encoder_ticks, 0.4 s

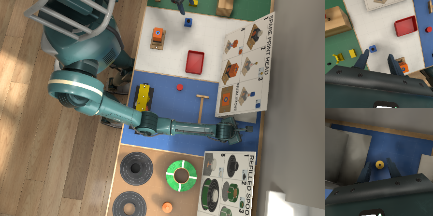R joints 49 6 -11 48 25 -67 156, 695 -195 34, 47 23 -85, 43 -90 0, 44. L joints 76 84 -78 133 -100 70 20, 379 290 175, 31 -17 -94, -49 -87 -1, 54. Torso joints 371. Base. Camera 382 -445 1368, -3 22 -98, 99 16 1
2607,2118,1927,2596,2327,1285,3826,44,2910,3004,1155,3556,910,2845,2276,54,371,0,0,2048

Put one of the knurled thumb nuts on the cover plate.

2603,2115,1929,2574,2327,1309,3816,44,2910,3004,1155,3556,910,2845,2276,54,371,0,0,2048
